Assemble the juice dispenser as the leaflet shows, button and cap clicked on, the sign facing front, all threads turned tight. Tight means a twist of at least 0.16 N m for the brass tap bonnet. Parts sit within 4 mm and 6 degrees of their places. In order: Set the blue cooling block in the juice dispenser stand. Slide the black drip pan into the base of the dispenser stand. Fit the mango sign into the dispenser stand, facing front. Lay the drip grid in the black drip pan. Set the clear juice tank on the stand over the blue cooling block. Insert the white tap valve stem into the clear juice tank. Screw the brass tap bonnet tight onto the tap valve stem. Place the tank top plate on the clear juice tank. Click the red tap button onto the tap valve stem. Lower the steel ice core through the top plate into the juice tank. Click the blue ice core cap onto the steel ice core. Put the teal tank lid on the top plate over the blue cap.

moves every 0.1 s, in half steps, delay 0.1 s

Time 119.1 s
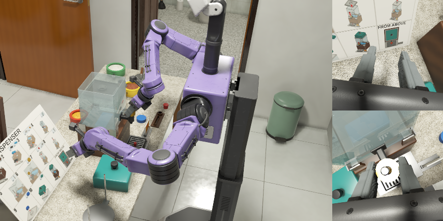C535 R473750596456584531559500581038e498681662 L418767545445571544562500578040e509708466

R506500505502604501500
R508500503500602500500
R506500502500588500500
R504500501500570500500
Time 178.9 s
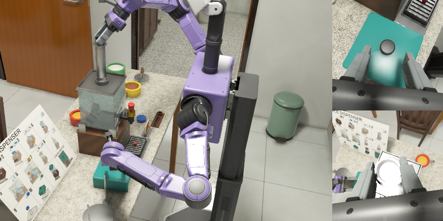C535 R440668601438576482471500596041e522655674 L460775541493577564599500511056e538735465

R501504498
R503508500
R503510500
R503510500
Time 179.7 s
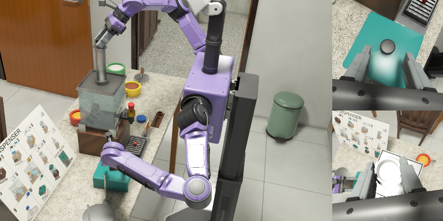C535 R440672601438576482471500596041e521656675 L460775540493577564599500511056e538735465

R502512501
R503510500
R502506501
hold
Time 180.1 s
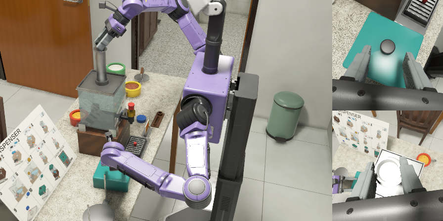C535 R440674601438576482471500596041e521657676 L460775541493577564599500511056e538735465

hold
hold
R503518500
R503540500
R502560501
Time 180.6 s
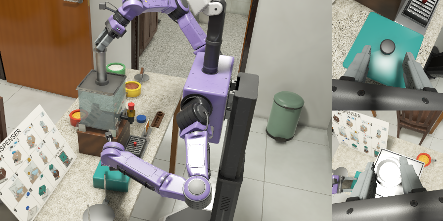C535 R440677601438576482471500596041e521657677 L460775540493577564599500511056e538735465

R502568501
R502570501
R502572501
R502572501
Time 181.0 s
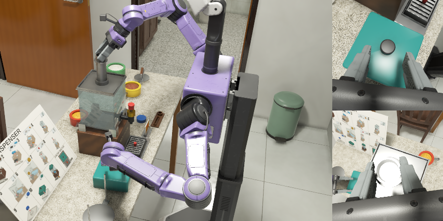C535 R440688601438576481471500596041e519660680 L460775541493577564599500511056e538735465

R502572501
R503570500
R502566501
R502552501497500500500
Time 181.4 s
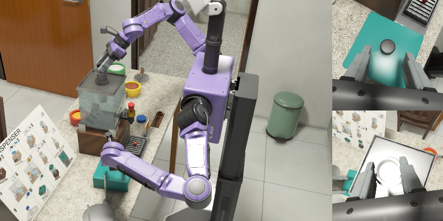C535 R440702601438576482471500596041e516665684 L460775541493577564599500511056e538735465

R502538501
R502526501
R503520500
R503512500
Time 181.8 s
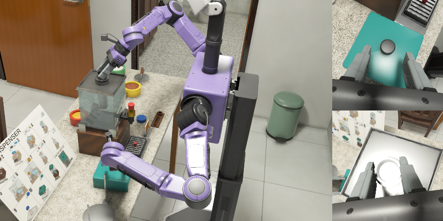C535 R440708601438576481471501596041e515667685 L460775541493577564599500511056e538735465

hold
hold
hold
R500502500500500500517
hold
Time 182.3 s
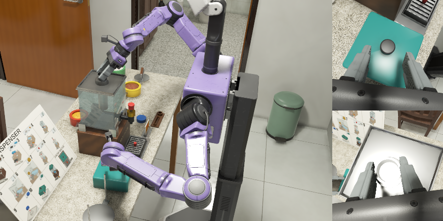C535 R441709601438576481471501596041e515667685 L460775540493577564599500511056e538735465

hold
hold
R508488503
R522470507
R543458516500498500500
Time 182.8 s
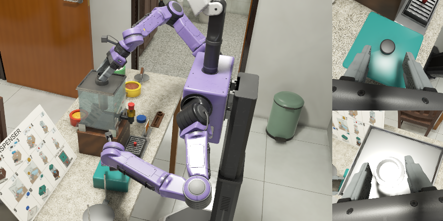C535 R441709601438576481471501596058e515667685 L460775540493577564599500511056e538735465

R564456525500496500500
R577476538500488500500
R583512550501478498500
R582548560501472498500
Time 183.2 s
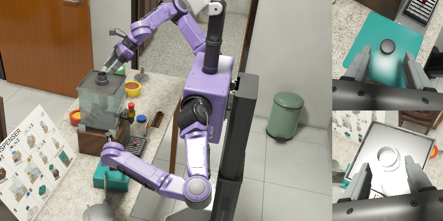C535 R450702605438576479468500595058e522665691 L460775540493577564599500511056e538735465

R577572567501468498500
R566586568501468498516
R553596568501468498500
R535602569501472498500
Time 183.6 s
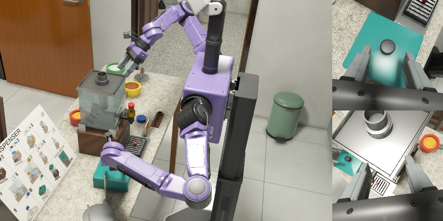C535 R464712616443576469452500588073e532675708 L460775541493577564599500511056e538735465

R518606568501474498500
R506608569501476498500
R501608570501478498500
R504608569501480498500
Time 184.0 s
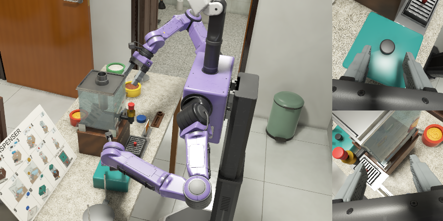C535 R468733629450576459436500577074e545693721 L460775541493577564599500511056e538735465

R509606569500484500500
R518608568500486500500
R523608567500488500500
R529608564501490498500
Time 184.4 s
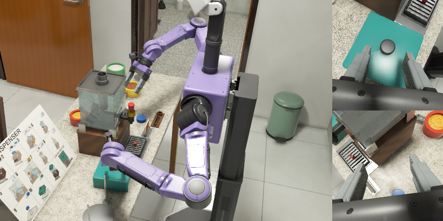C535 R470752641454576454429500570074e557704725 L460775541493577564599500511056e538735465

R534608560501492498500
R543606555
R554602554
R561598549
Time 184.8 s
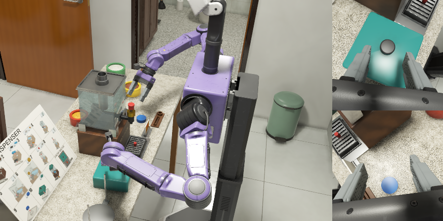C535 R475769651457576452426500567074e565709726 L460775541493577564599500511056e538735465

R562596541500502500500
R548588526
R526574506501504498500
R505552494
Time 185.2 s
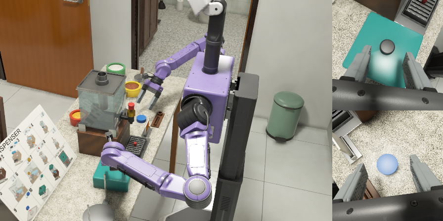C535 R486786658456576452426500567074e577714725 L461775541493577564599500511056e538735465

hold
hold
R500500500
hold
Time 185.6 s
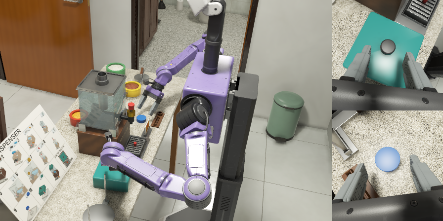C535 R486792657456577453427500568074e573714726 L460775541493577564599500511056e538735465

hold
R492512491
R484524482500498500500
R479536475
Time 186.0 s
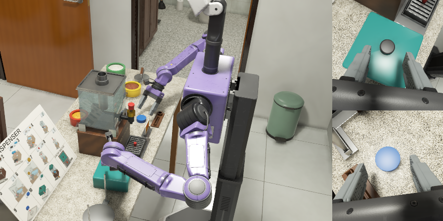C535 R486793657456577453427500568074e570714726 L461775541493577564599500511056e538735465

R479538475
R483532479
R487524484
hold
